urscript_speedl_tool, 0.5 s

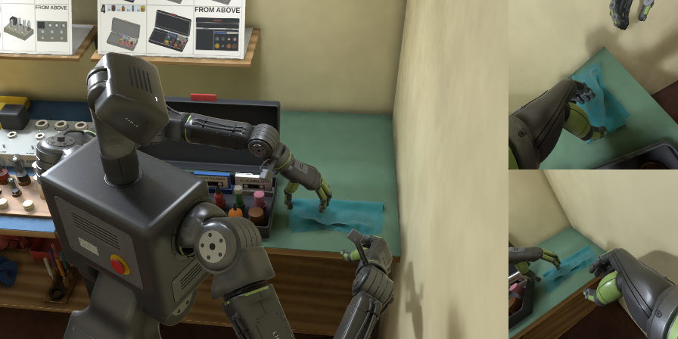R 187 1048 985, -46 57 68, 83 -1 56, 32, tips 15 23 124, 21 71 125, 4 71 125, -13 71 121, -28 73 109. L 92 1088 1178, 2 100 0, -99 2 14, 66, tips 15 -6 124, 21 -87 125, 4 -87 125, -12 -88 122, -28 -91 109. Base. Camera 1953, -2 63 77, 100 4 0

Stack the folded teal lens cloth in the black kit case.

speedl(in_tool([0.000, 0.000, 0.000, 0.00, 0.00, 0.00]), a=5) # right
rq_move(169) # right
set_thumb([0.000, 0.000, 0.000]) # right
set_index([0.000, 0.000, 0.000]) # right
set_middle([0.000, 0.000, 0.000]) # right
set_ring([0.000, 0.000, 0.000]) # right
set_little([0.000, 0.000, 0.000]) # right
speedl(in_tool([-0.006, 0.009, -0.002, 0.01, 0.02, 0.00]), a=5) # left
rq_move(81) # left
set_thumb([0.000, 0.000, 0.000]) # left
set_index([0.000, 0.000, 0.000]) # left
set_middle([0.000, 0.000, 0.000]) # left
set_ring([0.000, 0.000, 0.000]) # left
set_little([0.000, 0.000, 0.000]) # left
set_base([0.000, 0.000, 0.000])
